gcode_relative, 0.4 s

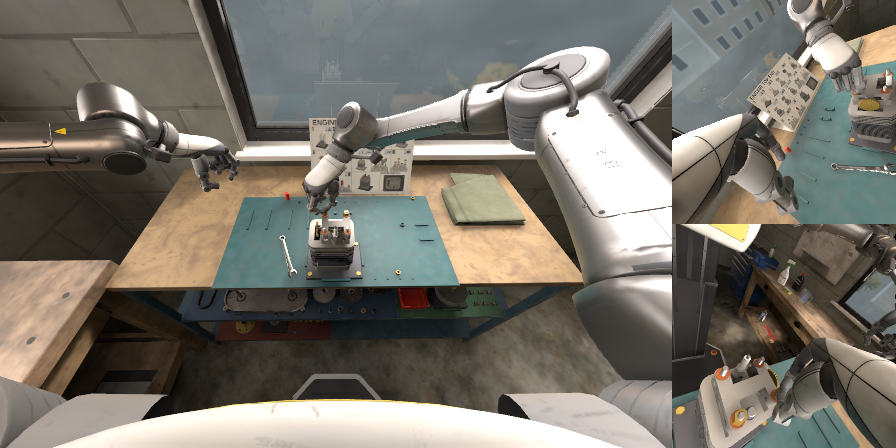R 557 34 218, -6 0 -100, -58 81 3, 0, tips 18 42 122, 19 60 123, 7 49 68, -12 47 60. L 580 287 297, 0 0 -100, -81 58 0, 13, tips 16 -30 123, 18 -72 124, 7 -47 80, -11 -44 71. Base. Head 0 50. Camera 132 2 670, 64 0 -77, 0 -100 0

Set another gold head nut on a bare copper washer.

T1 G91 G1 X-0.7 Y-1.3 Z-0.2 A-0.1 B-0.2 C-33.9 S0.0
T1 M100 (thumb) 0.0 -1.0 0.8
T1 M100 (index) -0.4 1.0 0.1
T2 G91 G1 X-0.1 Y-0.6 Z0.2 A0.0 B0.0 C0.0 S12.9
